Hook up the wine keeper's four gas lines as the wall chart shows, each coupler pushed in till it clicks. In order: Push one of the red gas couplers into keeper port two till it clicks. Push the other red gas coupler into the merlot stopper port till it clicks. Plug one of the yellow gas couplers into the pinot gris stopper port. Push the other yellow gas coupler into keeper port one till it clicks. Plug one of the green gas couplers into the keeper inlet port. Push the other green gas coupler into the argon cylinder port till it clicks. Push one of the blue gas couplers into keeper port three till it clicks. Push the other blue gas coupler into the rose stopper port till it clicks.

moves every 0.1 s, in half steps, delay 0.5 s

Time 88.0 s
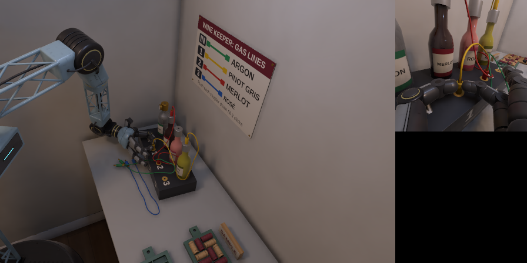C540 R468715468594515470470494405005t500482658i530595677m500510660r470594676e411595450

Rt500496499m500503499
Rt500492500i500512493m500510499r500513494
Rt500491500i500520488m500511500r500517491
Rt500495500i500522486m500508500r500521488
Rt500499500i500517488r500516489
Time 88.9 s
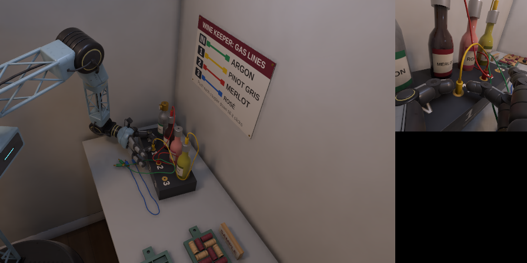C540 R468714467594515470470494405027t500472658i530612667m500522660r470610668e410595450

R471446500502486506500
R463446500498472515500m500503500
R461452501492456525500
R458460499484446533500
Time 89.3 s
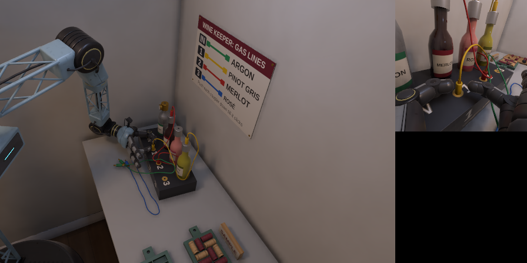C540 R467712467594515470470494405029t500473658i530623658m500525660r470623658e410592450

R459466501480446539500
R459468503474446540500
R459470503470444540500
R459472501465444539500
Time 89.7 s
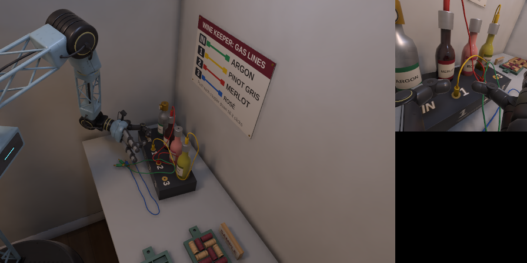C540 R459701469596526493496488401039t500468657i530625657m500530660r470625657e408574444

R461474502462444535500
R464474504460442534500
R465478501457440531500
R466480499458438526500e448428446
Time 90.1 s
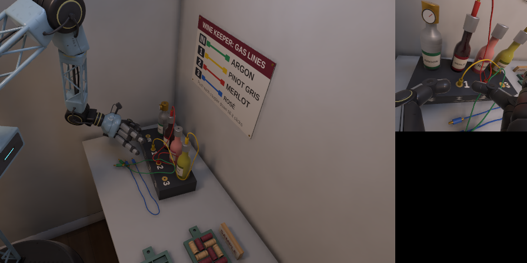C540 R450695470583552521538474411039t500468658i530625657m500530660r470625657e406550429

R469484500459436524500
R473488501460434521500
R477492498463430516500
R482496495466428513500
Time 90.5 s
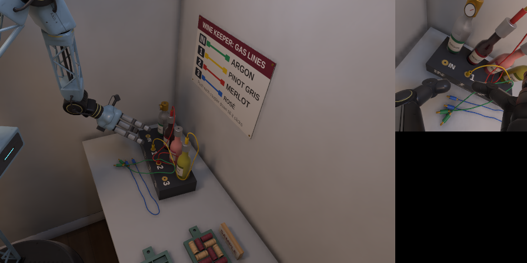C540 R443691471562573531571465439039t500468658i530625657m500530660r470625657e400531412

R483502492470426512500
R487506491474424509500
R490512486475422509500
R494514485479422508500
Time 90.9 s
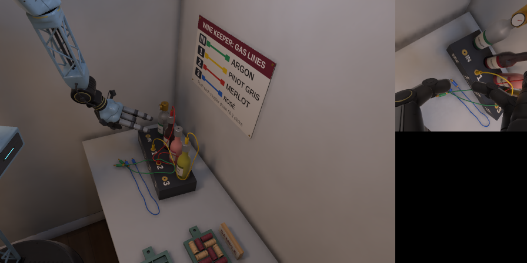C540 R435689470533589531594466496039t500468658i530625657m500530660r470625657e389522408

R496518485484420509500
R500522484488420508500
R503528482490420509500e569532481
R504530484491420511500e569538487
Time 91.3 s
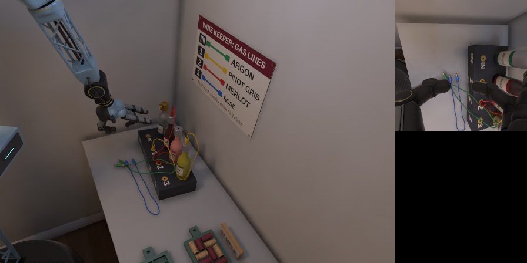C540 R432690468515595527585474546039t500468658i530625657m500530660r470625657e388521408

R504534484491420513500e570546491
R507540481493420512500e569552495
R509546481493420512500
R509552481493422510500
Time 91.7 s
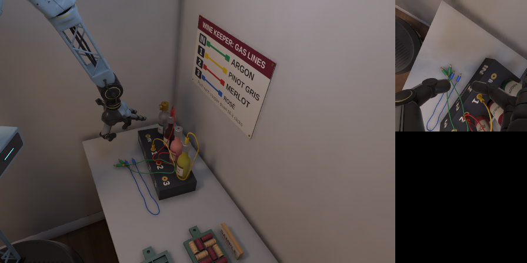C540 R431695465496598520547484587039t500468658i530625657m500530660r470625657e400526404

R510556483494428508500
R510560485495434505500
R509560487497444503500
R506558492498456499500
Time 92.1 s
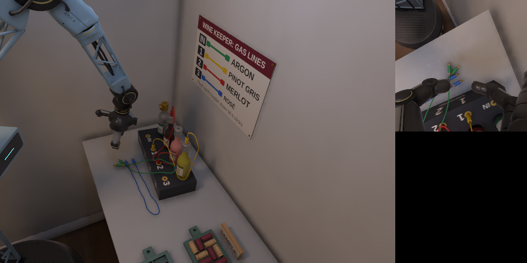C540 R432703461480598507491491599039t500468658i530625657m500530660r470625657e414536403

R503546495499472498500
R501534498501486498500
R501518496501494498500
R499506498
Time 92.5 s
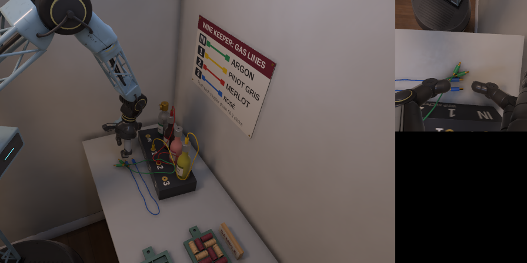C540 R434715457476597493446493584039t500468658i530625657m500530660r470625657e423548408

hold
hold
R493512496502504499500
R485524492501506498500
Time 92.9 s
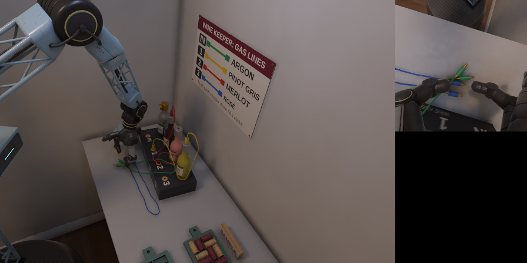C540 R434723456478597490435493575039t500468658i530625657m500530660r470625657e426554411

R480534489501506498500
R479536491501506498500
R483536492
R493530496502502499500
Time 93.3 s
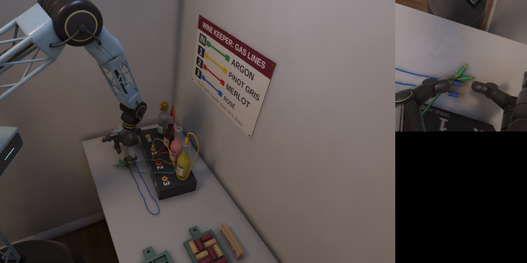C540 R434723456479597490435493576039t500468658i530625657m500530660r470625657e425554411

R499526498
R500522500
R500516500
R500512500
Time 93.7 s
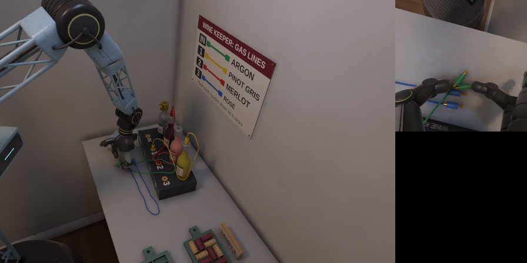C540 R430731454480598492438494579039t500468658i530625657m500530660r470625657e426557414

hold
hold
Rt500499501
Rt500502501m500499500
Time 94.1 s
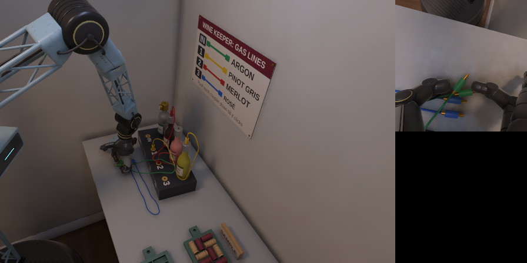C540 R429736454480598492439493579039t500468658i530625657m500530660r470625657e428561415

Rt500506501m500495500
Rt500505501
Rm500495500
Rt500502500m500495500
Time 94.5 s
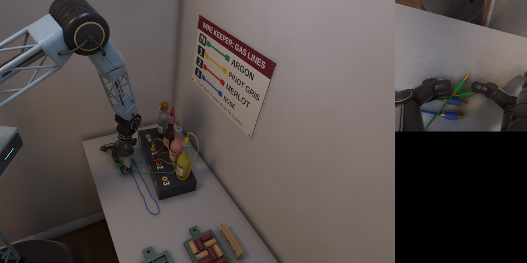C540 R430736454480598492439494579039t500468657i530625657m500530660r470625657e428562416

Rm500495500
Rt500502500m500495500
Rt500503501m500495501
Rt500503501m500495500
Rt500504501m500495500
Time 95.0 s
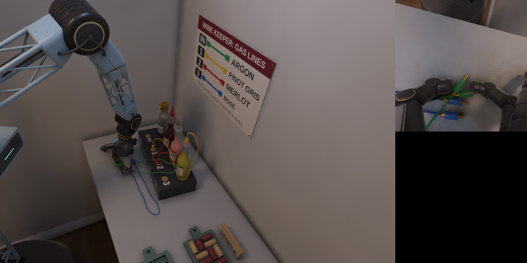C540 R430736454480598492439494579029t500473657i530625657m500525660r470625657e428561416

Rm500495500
Rt500504500m500495500
Rt500504500m500499500
Rt500502499i500499501m500496498
